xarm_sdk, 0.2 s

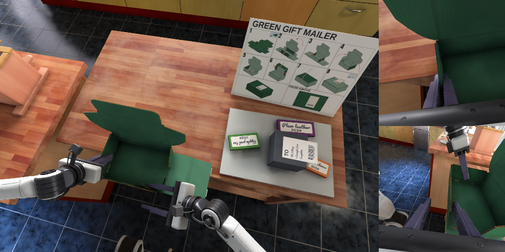R 402 -12 888, 1 86 -51, 100 2 5, 57. L 499 191 876, 50 0 -86, -1 -100 0, 9. Base. Camera 401 -195 1614, 36 14 -92, 23 -97 -5
right.set_servo_cartesian([401.6, -12.3, 888.3, 174.8, -59.4, 95.5])
right.set_gripper_position(381)
left.set_servo_cartesian([498.5, 191.0, 876.3, -179.8, -30.1, -0.5])
left.set_gripper_position(57)
base.move(0.0, 0.0, 0.0)

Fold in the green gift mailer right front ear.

right.set_servo_cartesian([412.0, -11.0, 925.6, 161.3, -55.8, 110.4])
right.set_gripper_position(335)
left.set_servo_cartesian([499.2, 191.4, 875.3, -179.9, -29.9, -0.1])
left.set_gripper_position(44)
